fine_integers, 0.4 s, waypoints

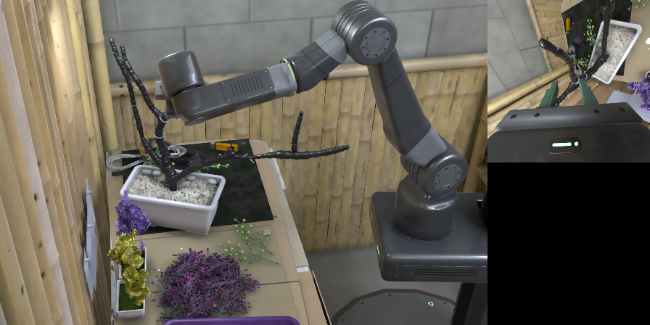R 658 9 1116, 16 -69 -70, -3 71 -70, 42. Base. Camera 475 1307 1906, 2 -81 -59, -100 -2 0
65752,868,111551,-1297,27754,-11368,4154,0,0,0

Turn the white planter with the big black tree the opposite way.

66410,-312,108252,-5541,27800,-13565,4154,-7,-6,-4
